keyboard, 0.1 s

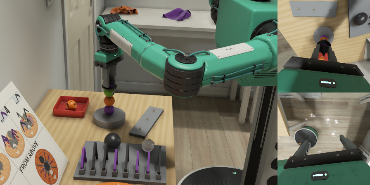R 38 339 1824, 0 100 0, -14 0 99, 110. L -85 532 1183, 1 100 0, -51 0 -86, 28. Base. Camera 1493, 2 43 90, 100 -4 0

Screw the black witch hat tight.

L> e5 x7
